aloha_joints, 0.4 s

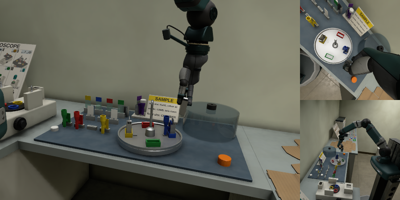R joints 54 44 82 54 -38, 369 -438 158, -58 17 -80, 77 -22 -60, 0, tips 32 56 112, 20 42 63, 5 45 116. Torso joints 728. Base. Camera -186 -270 313, 96 -12 -26, -10 -99 7
[0.941, 0.764, 1.434, 0.942, -0.657, 0.00, 0.032, 0.056, 0.112, 0.020, 0.042, 0.063, 0.005, 0.045, 0.116, 0.728, 0.000, 0.000, 0.000]

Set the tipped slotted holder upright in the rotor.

[0.887, 0.721, 1.513, 0.909, -1.146, 0.00, 0.026, 0.056, 0.112, 0.020, 0.042, 0.063, 0.005, 0.045, 0.116, 0.728, 0.000, 0.000, 0.000]
